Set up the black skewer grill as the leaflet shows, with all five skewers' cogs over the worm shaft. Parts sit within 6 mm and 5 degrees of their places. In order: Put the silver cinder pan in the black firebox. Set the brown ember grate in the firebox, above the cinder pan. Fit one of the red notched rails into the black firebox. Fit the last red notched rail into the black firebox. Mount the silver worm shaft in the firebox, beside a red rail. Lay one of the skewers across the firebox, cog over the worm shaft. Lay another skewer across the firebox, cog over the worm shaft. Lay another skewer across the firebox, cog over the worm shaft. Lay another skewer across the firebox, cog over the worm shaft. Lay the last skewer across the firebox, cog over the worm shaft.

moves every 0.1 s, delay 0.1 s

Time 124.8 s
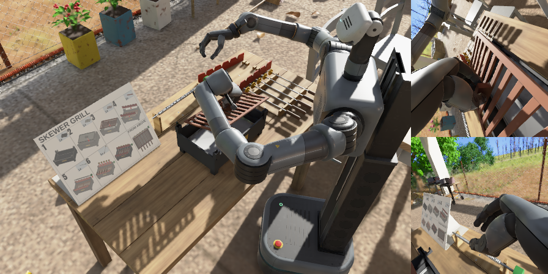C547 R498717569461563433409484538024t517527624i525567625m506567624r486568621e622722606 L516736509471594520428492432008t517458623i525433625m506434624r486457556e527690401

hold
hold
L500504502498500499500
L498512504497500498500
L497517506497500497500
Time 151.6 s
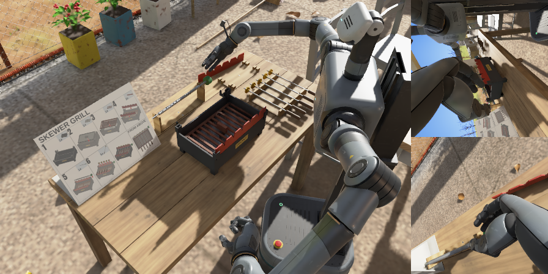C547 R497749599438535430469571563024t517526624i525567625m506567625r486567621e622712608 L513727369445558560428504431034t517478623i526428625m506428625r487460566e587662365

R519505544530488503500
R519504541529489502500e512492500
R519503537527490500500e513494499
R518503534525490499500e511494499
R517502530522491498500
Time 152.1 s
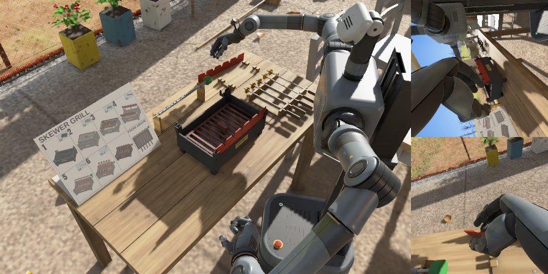C547 R508753622450568446450528582024t517526624i525567625m506567625r486567621e631707608 L513727369445558560428504431034t517478623i526428625m506428625r487460566e587663365

R515501526519492498500
R513500522516493497500
R511500518514494497500
R508499514511495498500
R506500510508497499500
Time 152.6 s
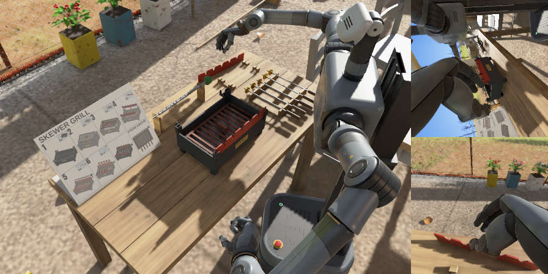C547 R515754636459584465439503579024t517526624i525567625m506567625r486567621e635704608 L513727369445558560428504431034t517478623i526428625m506428625r487460566e587663365

R504500507505498499500
hold
hold
R500510500
R499522501
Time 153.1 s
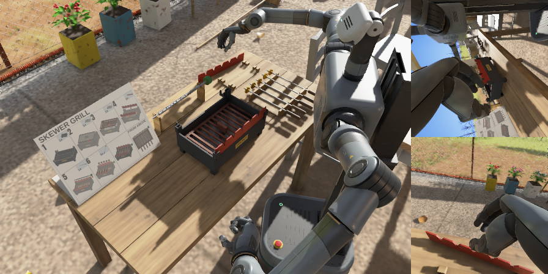C547 R517754638461587469437499577024t517526624i525567625m506567625r486567621e635703608 L513727369445558560428504431034t517478623i526428625m506428625r487460566e587663365

R499532502
R499537501
R497536500
R496533498
R495529496
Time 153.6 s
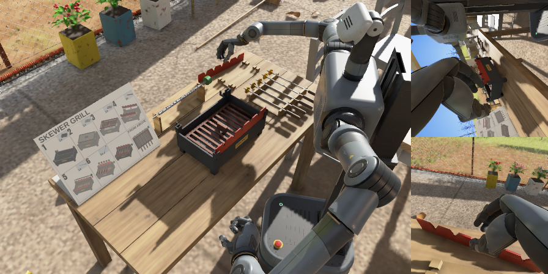C547 R516772639461587469437500577024t517526624i525567625m506567625r486567621e633713607 L513727369445558560428504431034t517478623i526428625m506428625r487460566e587663365

R496525496
R496518497
R497514498
R499507498
hold
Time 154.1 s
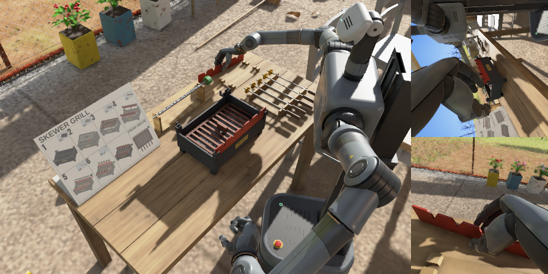C547 R514784637461587469437500577024t517526624i525567625m506567625r486567621e629721605 L513727369445558560428504431034t517478623i526428625m506428625r487460566e587663365

R500499500
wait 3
R501500501
R501499502
hold
R500500500
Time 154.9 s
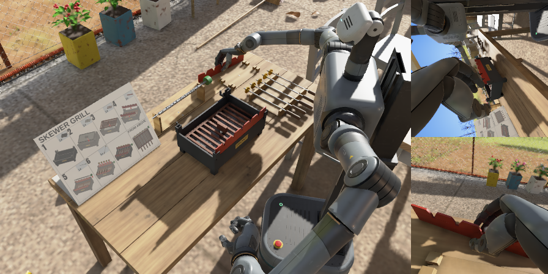C547 R514783637461587469437499578024t517526624i525567625m506567625r486567621e629721605 L513727369445558560428504431034t517478623i526428625m506428625r487460566e587663365

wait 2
Rt500506500i500495500m500494500r500496500
hold
Ri499495500m500494500r500496500
Rt500505500i499494500m500494500r500496500
Rt500504500i499495500m500494500r500496500
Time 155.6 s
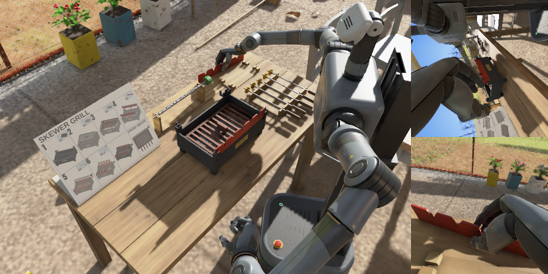C547 R514783637461587469437499578014t517531624i525563625m506561625r486564621e629721605 L513727369445558560428504431034t517478623i526428625m506428625r487460566e587663365

Rt500504500i499494500m500494500r500496500
Rt500505500i499494500m500494500r500495500
Rt500505500i499494500r500496500
Rt500501500m500498499r500495500
Rt501513495i499493497m500495497r501491500
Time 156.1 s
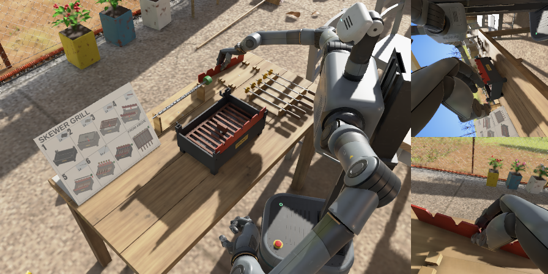C547 R514783637461587469437499578002t517536624i524555625m506554626r486557621e629721605 L513727369445558560428504431034t517478623i526428625m506428625r487460566e587663365

Rt503525488i499487493m500492495
Rt505534482i499483490m500489494
R500495500t505532484r501493497
R500485500i498481491r501492496
R499471500
